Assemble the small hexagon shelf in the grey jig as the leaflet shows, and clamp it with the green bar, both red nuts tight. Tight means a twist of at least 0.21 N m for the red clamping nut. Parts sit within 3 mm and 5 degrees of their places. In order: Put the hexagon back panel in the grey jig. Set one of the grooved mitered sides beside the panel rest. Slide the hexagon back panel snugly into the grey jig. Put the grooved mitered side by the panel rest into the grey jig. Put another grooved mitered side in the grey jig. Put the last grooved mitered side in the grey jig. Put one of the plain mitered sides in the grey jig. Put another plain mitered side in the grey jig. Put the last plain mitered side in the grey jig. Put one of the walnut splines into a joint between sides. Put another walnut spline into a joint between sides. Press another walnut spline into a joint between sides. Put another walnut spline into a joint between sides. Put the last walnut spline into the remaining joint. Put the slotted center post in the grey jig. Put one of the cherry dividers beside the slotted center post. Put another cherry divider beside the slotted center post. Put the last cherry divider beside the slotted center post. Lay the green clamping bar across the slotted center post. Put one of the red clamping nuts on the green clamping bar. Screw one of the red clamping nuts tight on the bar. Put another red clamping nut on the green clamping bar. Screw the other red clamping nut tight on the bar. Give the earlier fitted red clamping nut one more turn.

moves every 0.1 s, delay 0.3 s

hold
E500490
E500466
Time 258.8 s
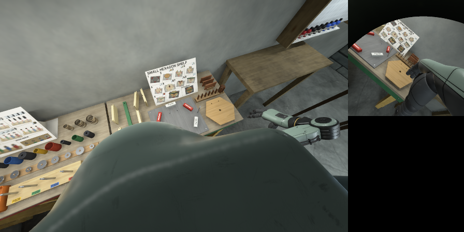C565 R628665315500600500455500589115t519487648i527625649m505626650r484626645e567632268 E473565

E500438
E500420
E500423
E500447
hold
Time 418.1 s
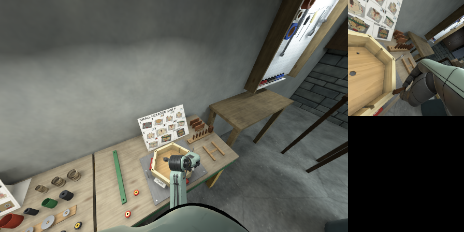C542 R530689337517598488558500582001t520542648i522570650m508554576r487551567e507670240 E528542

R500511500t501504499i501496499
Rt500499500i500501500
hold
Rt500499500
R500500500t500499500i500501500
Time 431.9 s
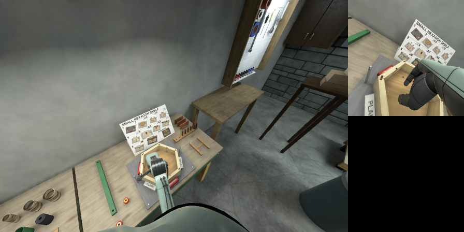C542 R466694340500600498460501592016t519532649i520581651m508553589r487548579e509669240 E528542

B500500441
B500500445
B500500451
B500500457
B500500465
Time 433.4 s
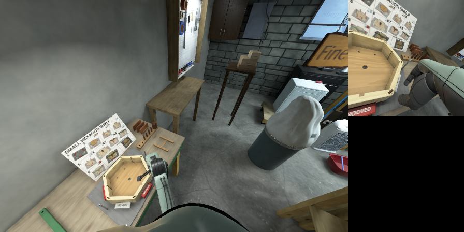C542 R466694341500600499460501592016t519532649i520581651m508553589r487548579e510670243 E528542

R500500500 B555500500
B558500499
B560500499
B560500499
B558500500
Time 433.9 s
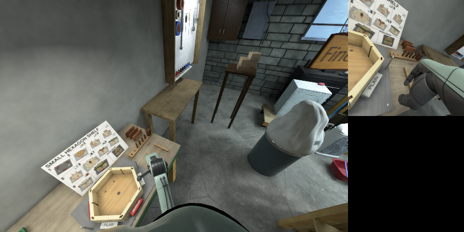C542 R466694340500600498460501592016t519532649i520581651m508553589r487548579e509670241 E528542

B555500500
B551500499
B546500499
B539500499
B531500500
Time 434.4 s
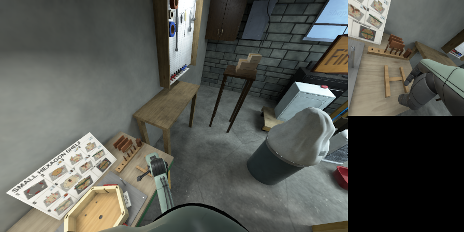C542 R466694340499600498460501592016t519532649i520581651m508553589r487548579e508669240 E528542

B522500500
B514500500
hold
hold
B500500500
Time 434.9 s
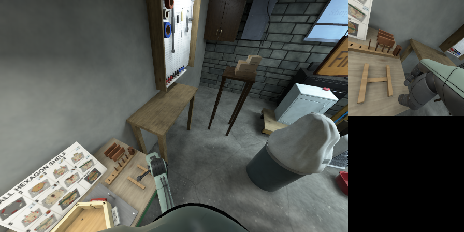C542 R465694340499600498460502592016t519532649i520581651m508553589r487548579e508669239 E528542

E509500
E532500
E564500
E597500
E622500
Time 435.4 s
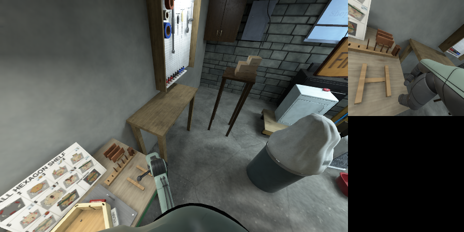C542 R468694341499600498462501593016t519532649i520581651m508553589r487548579e509669240 E529542

E635500
E634500
E620500
E594500
E560500
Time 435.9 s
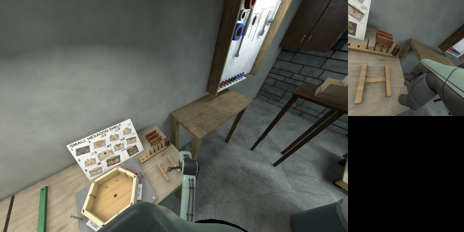C542 R533694341499600499519501598016t519532649i520581651m508553589r487548579e512669235 E562542

hold
hold
hold
hold
hold
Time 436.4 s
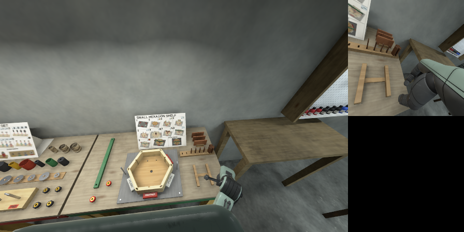C542 R574694320498600500557501582016t519532649i520581651m508553589r487548579e512669231 E586542

hold
R498500503500499500500
R496500508500497500500
R490500519499494500500
R484501531499491501500
R479501541499488501500
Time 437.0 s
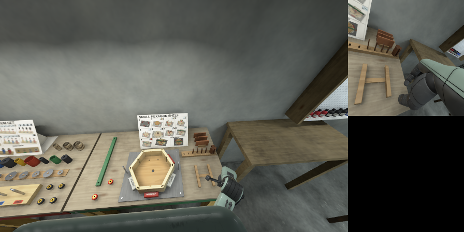C542 R574694320498600499556501583016t519532649i520581651m508553589r487548579e512670231 E586542

R476501545499486500500
R474502547499486500500
R474502547500486501500
R474502547500486501500
R474502548500485500500
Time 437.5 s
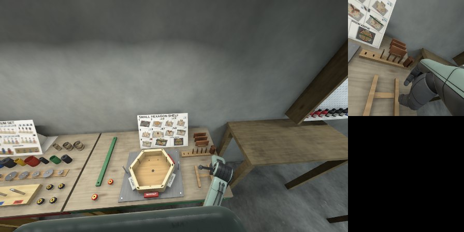C542 R562695343499600496535504593016t519532649i520581651m508553589r487548579e520669244 E586542

R474502548500485500500
R475502547500486501500
R477501543500487501500
R480501536500489500500t500502500i500497500
R487501524500493500500i500498500
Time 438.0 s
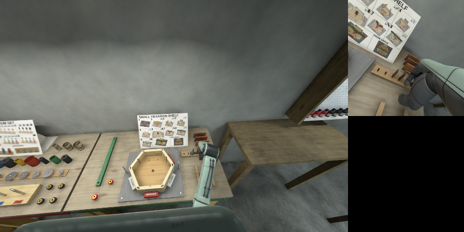C542 R549696367500600494511506599016t519532649i520581651m508553589r487548579e524665260 E586542

R493500513501496500500
R498500505
hold
hold
hold
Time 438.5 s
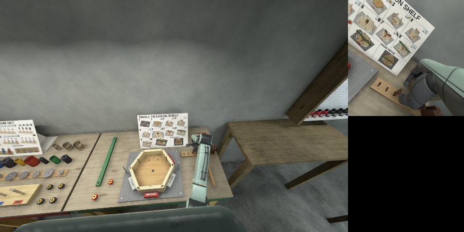C542 R541697381501600493496507600014t519533649i520579651m508553589r487548579e525660275 E586542

hold
R501507500500499501500
R501513501t500501500i500496500
R501515501t500505500i501493500
R500513500i501493500
R500508500t500505500i501493500
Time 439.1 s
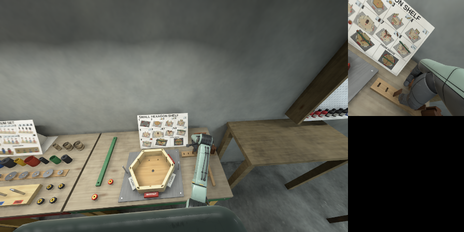C542 R541698381500600493495507600013t519533649i520579651m508553589r487548579e525660275 E586542

Rt500504500i501494500
Rt500504500
Rt500503499i501495498
Rt501510497i502489496m500500497r500500498
Rt502516494i503483493m500500496r500500496
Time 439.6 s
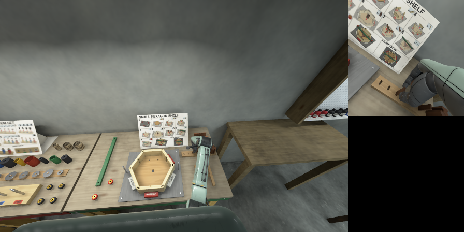C542 R541704381500600493495507600004t520539649i521571651m508553589r487548579e525660274 E586542

R500499499t502518494i503482493
R500497499m500500496r500500496
R500493500m500500496r500500497
R500483500r500500497
R498473500500499500500m500500496r500501497
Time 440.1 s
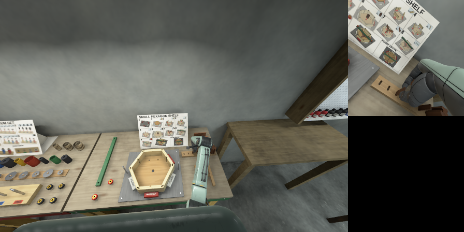C542 R541704381500600493495507600001t520540648i523568650m508553586r487548576e525660274 E586542

R490465499500495500500
R480461499500491500500t503517495m500500496r500501497
R467461499500485500500
R455465498500479500500m500501497r500501497
R449476497500476501500
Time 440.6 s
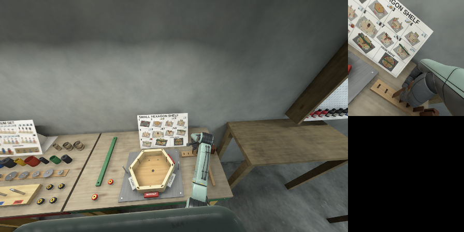C542 R539692381500600494492506599001t519540648i523568650m508553580r487549571e525659276 E586542

R446486498501475501500
R445494498501475501500t504517495m500500499r500501499
R446500497501475502500
R446502497500475502500
R447501497500475502500
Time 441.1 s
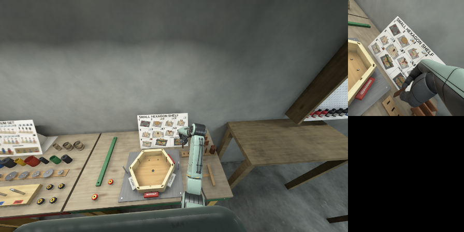C542 R513676380503600497451504587002t519540648i523568650m508554576r487551568e520657283 E586542

R451501498501478502500
R458502498501481502500
R471501498500487502500
R485500499500493501500
R494500500
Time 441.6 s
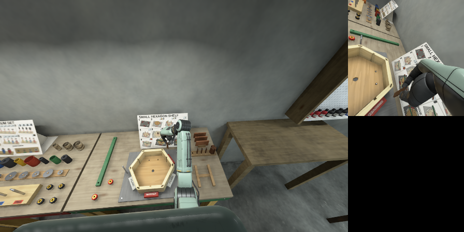C542 R487677379502600499420502560002t520540648i523568650m508554576r487551567e514654287 E586542

R499500500500499501500
hold
hold
Rt504518495
hold
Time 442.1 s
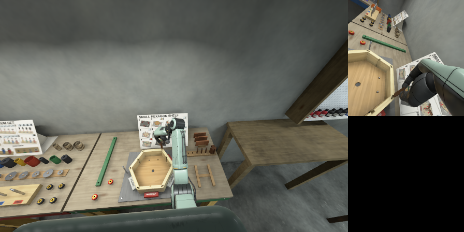C542 R479677379501600500413501549002t520540648i523568650m508554576r487551567e511653290 E586542

hold
R500506501499503499500
R500511502499505499500
R499511502499504499500
R499509501
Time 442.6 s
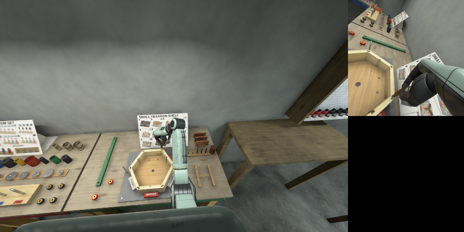C542 R479677379501600500413501549002t520540649i523568650m508554576r487551567e511653289 E586542

R500508500
R500507500
R500504500
hold
hold
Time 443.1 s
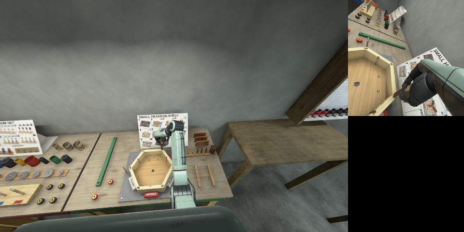C542 R479683380502600498415503553002t520540649i523568650m508554576r487551567e511653288 E586542

hold
R500504500
R500508500t504518494i501483494
R500512499
R500514500
R500517500
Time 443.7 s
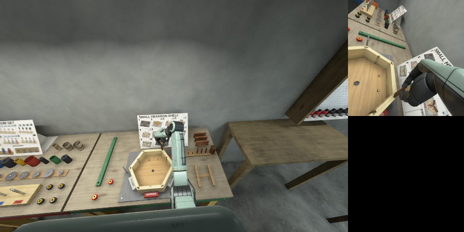C542 R479684380502600498415503553002t520540649i523568650m508554576r487551567e511654288 E586542

R500518500
R500517499
R500514499t502513496i502486495
R500508499t501504499i501495499
R500503500t500499500i500501500
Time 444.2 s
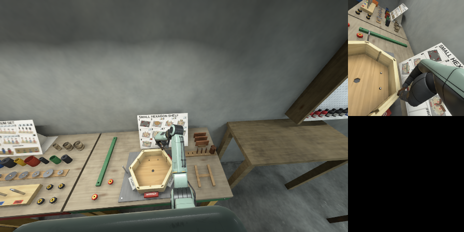C542 R479693380502600498415503553001t521541648i521569651m508554576r487551567e511655285 E586542

hold
Rt500499500i500501500
hold
Rt500497500i499503500
Rt500495500i499507499m500499503r500499503
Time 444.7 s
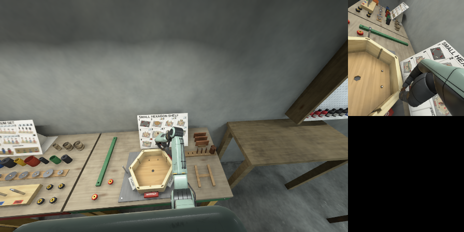C542 R479696380502600498415503553005t521539649i521571651m508554576r487551567e511655285 E586542

Ri499506499m500499505r500497507
Rt499498500i500503500m500499510r500498509
Rt499501500r500498507
Ri500499500m500500504r500500505
Rm500500503r500500503
Rm500500503r500500502
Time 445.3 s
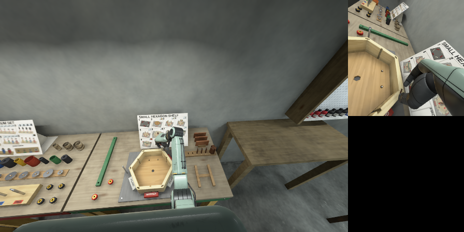C542 R479696380502600498415503553011t520534649i521578650m508552583r487549575e511655285 E586542

hold
Rt500498500i500502500m500500503r500500501
R501498500500501500500t500495500i500505500
R503496500500502500500
R512497500500505499500t500497500i499503500
R523500500500508499500
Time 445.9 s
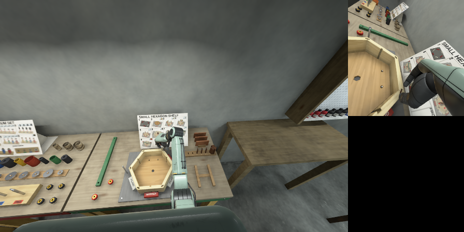C542 R479696380502600498415503553010t520535649i521577650m508552589r487548579e511655285 E586542

R535500501500513500500
R544500502499517500500
R549501501499519499500
R550502501500519499500
R550502501500519499500
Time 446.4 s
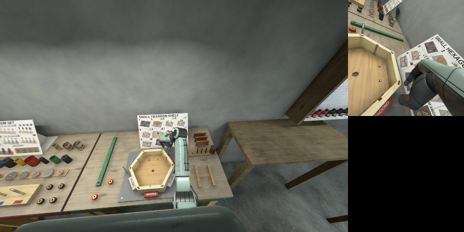C542 R491695380502600498426503567016t520531649i520581650m508552590r487548580e515658281 E586542

R550501502499519499500
R551501502499519499500
R551502502499520499500
R550502502499520499500
R549501501499518498500
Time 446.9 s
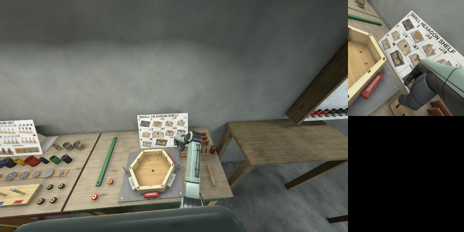C542 R516696381502600496452505587016t520531649i520581650m508552590r487548580e521659277 E586542

R544500501500516498500
R536500502500514499500t500502500i500498500
R523500501500509499500t500505499i500496499m500500499
R511500500500504499500t500502500i500498500
R503501500500502499500t500504499i501496499r500500499
